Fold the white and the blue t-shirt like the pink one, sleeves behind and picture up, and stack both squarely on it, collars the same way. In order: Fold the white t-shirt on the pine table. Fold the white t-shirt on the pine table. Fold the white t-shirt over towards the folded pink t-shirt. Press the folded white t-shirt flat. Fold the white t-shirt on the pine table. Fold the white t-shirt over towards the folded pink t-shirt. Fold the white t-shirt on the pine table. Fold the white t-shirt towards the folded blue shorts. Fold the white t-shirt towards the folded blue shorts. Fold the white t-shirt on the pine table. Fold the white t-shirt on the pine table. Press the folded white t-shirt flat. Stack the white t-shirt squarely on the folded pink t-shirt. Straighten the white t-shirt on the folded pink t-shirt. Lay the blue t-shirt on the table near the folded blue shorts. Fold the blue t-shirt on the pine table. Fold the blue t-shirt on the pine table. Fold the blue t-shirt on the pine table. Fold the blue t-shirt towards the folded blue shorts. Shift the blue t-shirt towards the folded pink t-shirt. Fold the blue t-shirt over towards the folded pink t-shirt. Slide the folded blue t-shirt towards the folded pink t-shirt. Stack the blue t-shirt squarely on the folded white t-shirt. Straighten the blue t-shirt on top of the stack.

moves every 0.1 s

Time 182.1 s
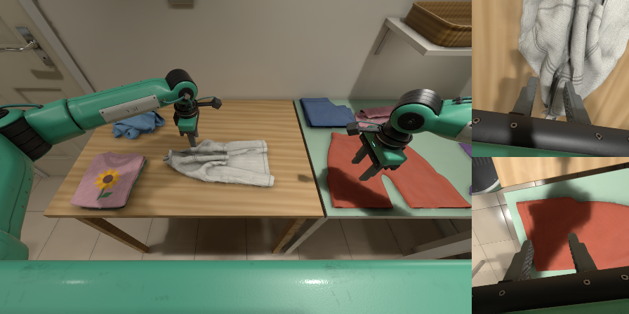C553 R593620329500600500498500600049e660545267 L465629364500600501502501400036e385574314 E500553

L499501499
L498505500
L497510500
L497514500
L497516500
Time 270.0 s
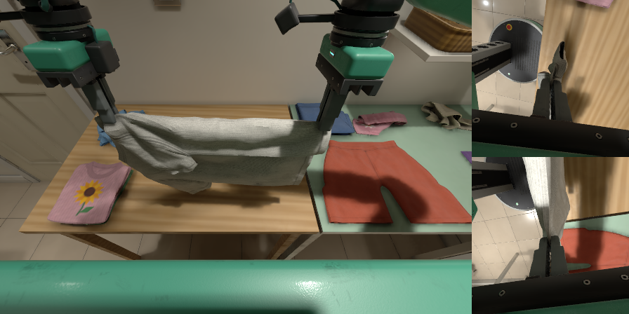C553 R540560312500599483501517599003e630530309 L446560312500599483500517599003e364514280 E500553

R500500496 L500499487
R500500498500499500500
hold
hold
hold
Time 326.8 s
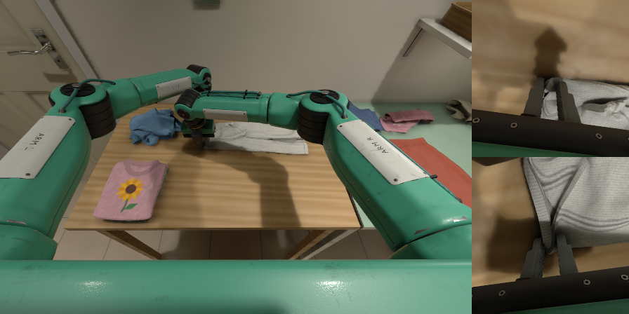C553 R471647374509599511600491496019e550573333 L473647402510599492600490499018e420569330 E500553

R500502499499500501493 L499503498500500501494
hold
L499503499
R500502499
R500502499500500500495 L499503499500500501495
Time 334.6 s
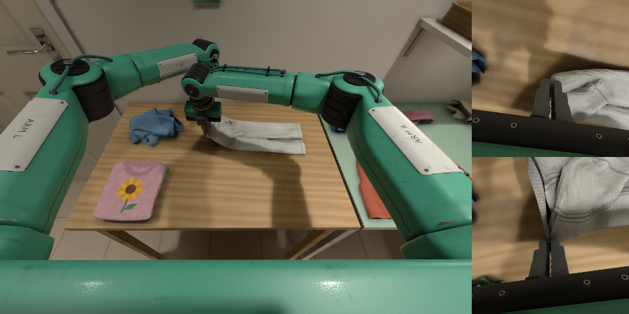C553 R475627373500599511600501497004e563564335 L477627402500600491600500499004e424557331 E500553

hold
hold
hold
R501499499
L501499499
R502496499 L502496499
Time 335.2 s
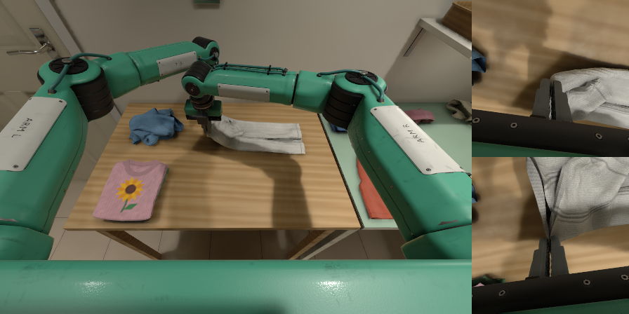C553 R475626373499599511600501497004e564563335 L477626402501600491600499499004e424557331 E500553

R503490499499500500500 L503490499
R505481499 L504481498
R508473498 L506473498500501501500
R509469497 L506468498
R509468497499500500500e506483501 L507467497
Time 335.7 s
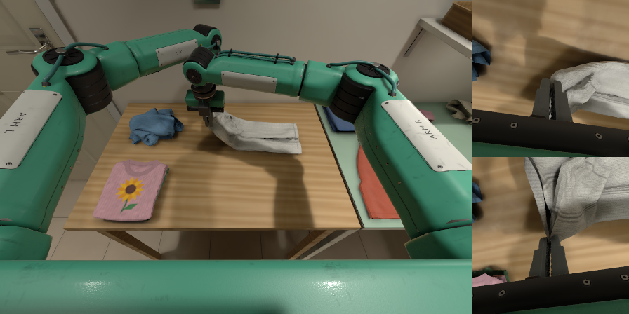C553 R478616373499599510600501497004e567559335 L479616402500600490600500498004e425552331 E500553

R508468498 L506468497
R507468498 L505468497
R507468497 L504468497
R506467497 L504467496
R506468497 L504467496
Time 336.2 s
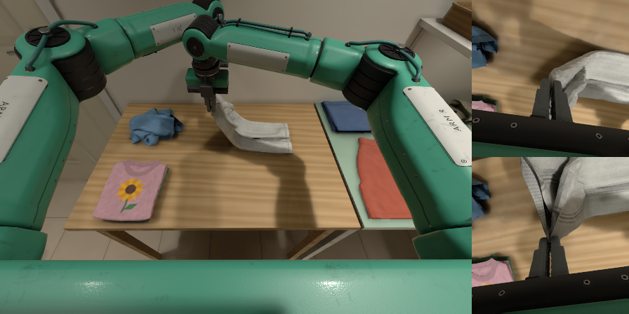C553 R482599372499600509600501497004e570550335 L482599401500600490600500498004e426543330 E500553

R505468496e503482498 L503467496
R505468496 L502467496501499500500
R505467495501499499500 L502468495
R504468494502499500500 L502468495502499500500
R503468493502499500500 L502468494502499500500
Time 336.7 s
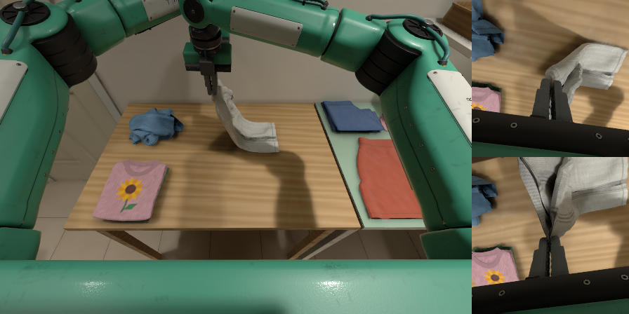C553 R484582370499599511600501498004e572541334 L483583399500600492600500499004e427535329 E500553

R504468493503499500500 L502467494503499500500
R503468493503498500500 L502468494503498500500
R503468493503498500500 L502468493503498500500
R503468493503498499500e502481495 L501468493504498500500
R504467494504497499500 L501468493504497499500
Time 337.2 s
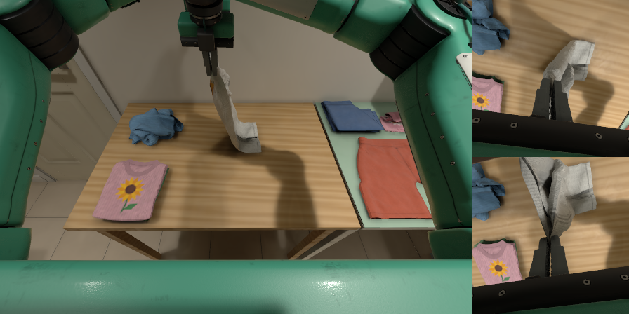C553 R486566367499599516600501501004e574531332 L484566396500600498600500502004e425526326 E500553

R503467496504496500500 L500467492504496499500
R503469498504493500500 L498468492504494499500
R504470499504490499500 L495470493504490499500
R503473500505488498500 L492473493504488499500
R502476500505487498500 L490477494504487498500
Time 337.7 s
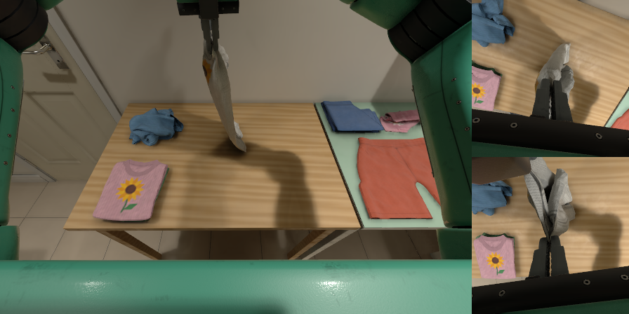C553 R488550367497597523599499516004e575523329 L482550393501600505599498516004e420517322 E500553

R502480499504487498500 L489480494504486497500e489488493
R502482499503486498500 L489482495503486497500
R502485500503486497500 L488483495503486498500
R502486500503486497500e501493497 L489486495502486497500
R502487499503486497500 L488487495502485497500
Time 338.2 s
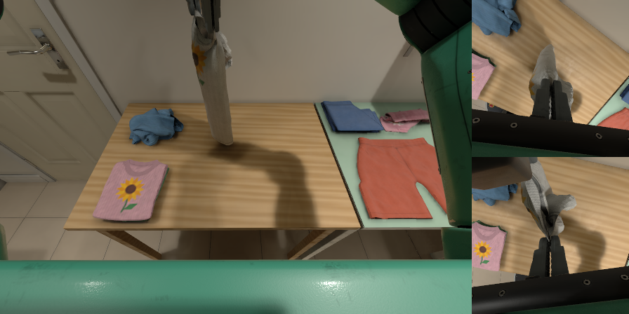C553 R488541367495596528591493540004e576519328 L476541391504599512591492540004e413512318 E500553

R501487499503486497500 L489488495502485497500
R501489500503486497500 L489488495502486497500
R501490500502486497500 L489489495502486497500
R501491500502486497500 L490491495502486497500
R501492500501486496500 L490493494502486497500
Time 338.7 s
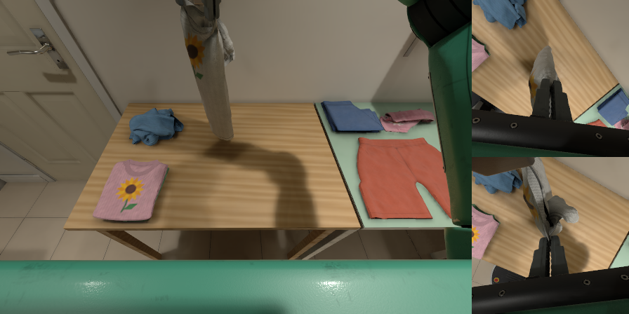C553 R489536368493595531578486561004e577517327 L470536389506598517577485562004e406509314 E500553

R501492501501487496500 L490493494502486497500
R499493502501487496500 L489492494502486496500
R498493503502486497500 L490493494502486496500
R498493504502486497500 L490493494502486496500
R499494504501486496500 L491494494502486497500
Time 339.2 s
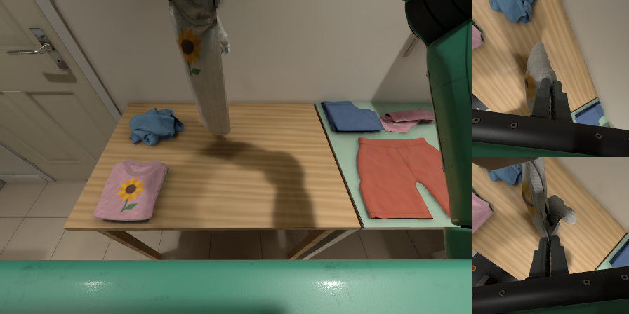C553 R488532370491595531559480578004e575517327 L464533386507597522557478579004e399508309 E500553

R498494505501486496500e494497499 L491494494501486497500
R497494506502486496500 L491494494501486496500
R497494507502486496500 L491494494501486496500
R496495507501486496500 L491495494502486496500
R496496508501486496500 L491495494501486496500
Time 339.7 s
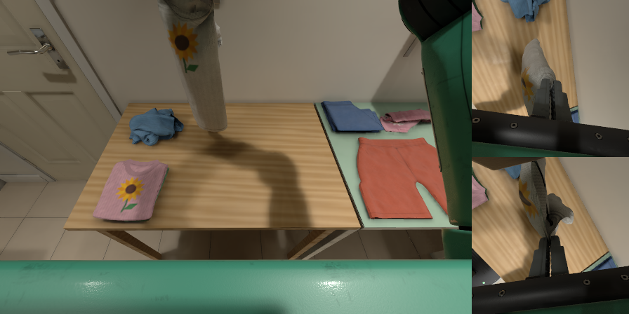C553 R486530374491595530535475590004e571515326 L459530384508596526533473590004e394507305 E500553

R496496508502486496500 L491496493501486495500
R496497509502486496500 L491496493501486495500
R495497509502486497500 L491497494501486496500
R494498509502487496500 L492497494501487496500
R495498509502488496500 L493498494500488496500
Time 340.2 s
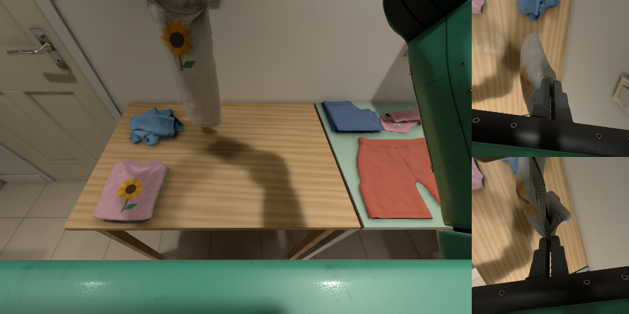C553 R483529379490595530509471595004e566515327 L454529381508595530507469595004e388507301 E500553

R496498507501490497500 L495498495500490497500e495498495
R499498504501494499500 L497499497500494498500
R501499500
hold
hold
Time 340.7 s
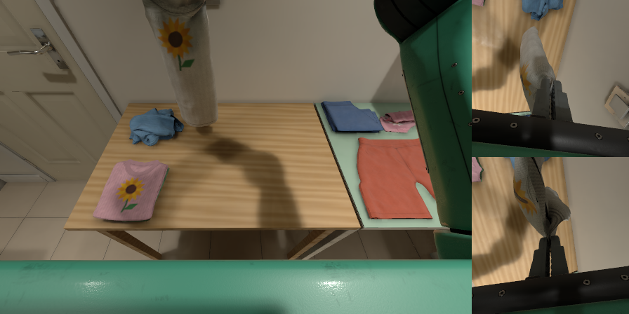C553 R481529381489595530499469595004e564515327 L452529380509595531497469595004e386506299 E500553

R501499499
hold
hold
hold
hold
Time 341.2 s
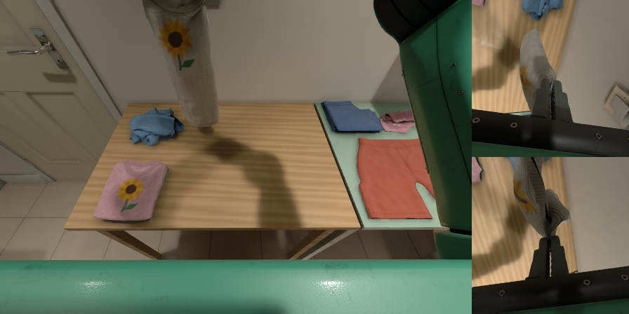C553 R481529381489595530500469595004e564515327 L452529380509595531497469595004e386506299 E500553

hold
hold
hold
hold
hold
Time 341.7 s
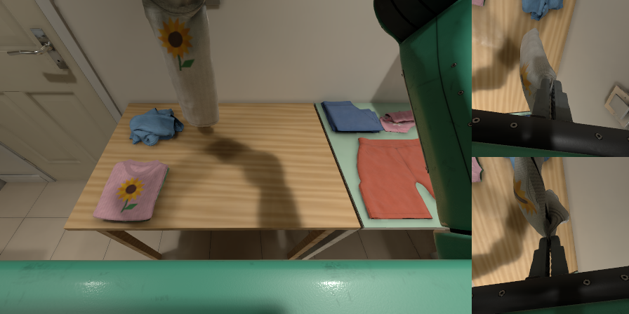C553 R481529381489595530500469595004e564515327 L452529380509595531497469595004e386506299 E500553

hold
hold
hold
hold
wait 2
B494503500
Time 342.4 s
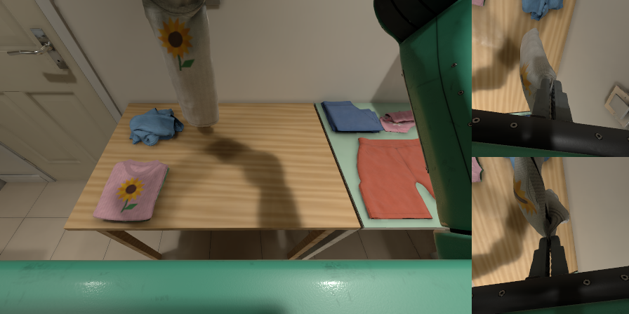C553 R481529381489595530500469595004e564515327 L452529380509595531497469595004e386506299 E500553

B481509500
B466516500
B457520500
B454521500
B459519500
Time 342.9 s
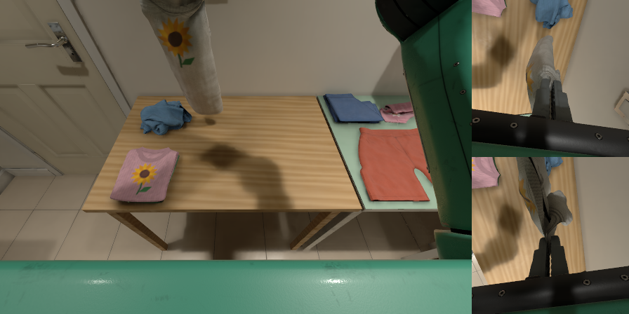C553 R481528380490595531500469595004e564515327 L452528379509595531497469595004e386506299 E500553

L503502504500499500500 B471514500
B487507500
R504502505499499500500 B497509500
B498520500
B494536499
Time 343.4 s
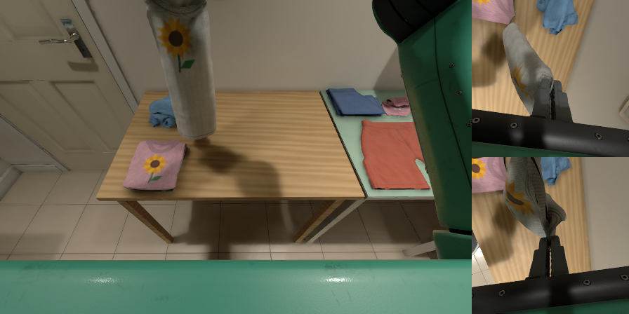C553 R481530382489595529499470596004e561516326 L452530381508595531497469595004e384506298 E500553

R492496491501500499500 B490548499
B488555500
B489554500
B491546499
B494533499
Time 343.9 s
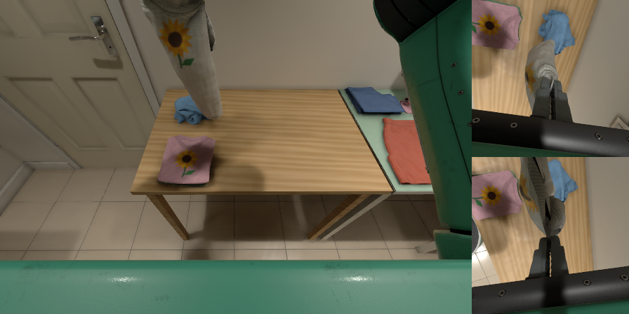C553 R481529381490595530499469595004e565515327 L452529380509594532496469595004e388506300 E500553

B497518500
hold
R504498498
hold
hold
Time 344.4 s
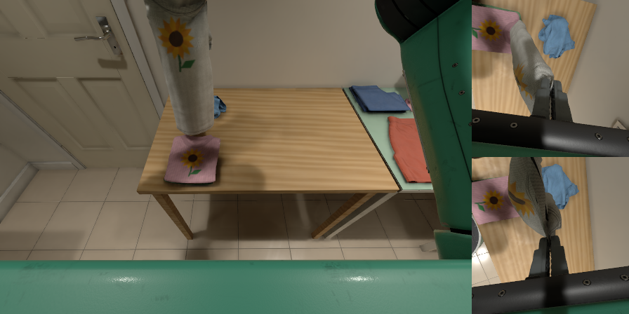C553 R482529381489595530499470595004e563516327 L453529380508595531497469595004e385506299 E500553

hold
hold
hold
hold
hold
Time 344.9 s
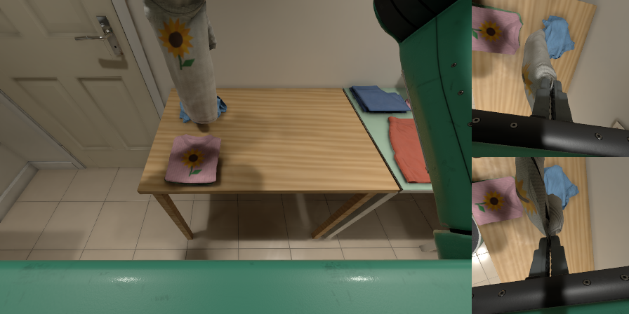C553 R481529381490595530499470595004e564515327 L452529380509595531497469595004e386506299 E500553

hold
hold
hold
hold
hold
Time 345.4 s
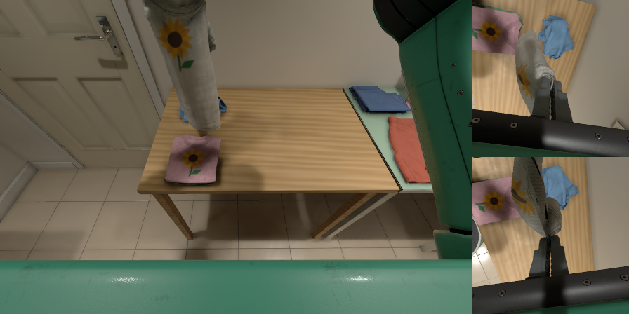C553 R481529381490595530499470595004e564515327 L452529380509595531497469595004e386506299 E500553

hold
hold
hold
hold
hold
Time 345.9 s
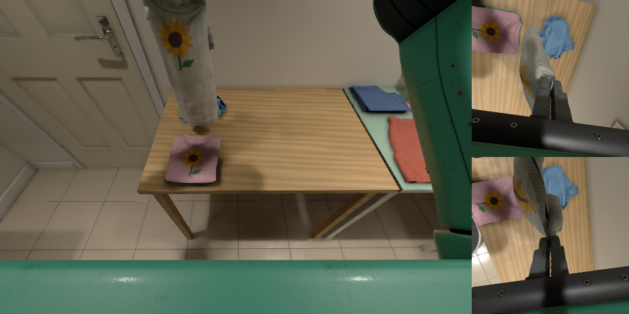C553 R481529381490595530499470595004e564515327 L452529380509595531497469595004e386506299 E500553

hold
hold
hold
hold
hold
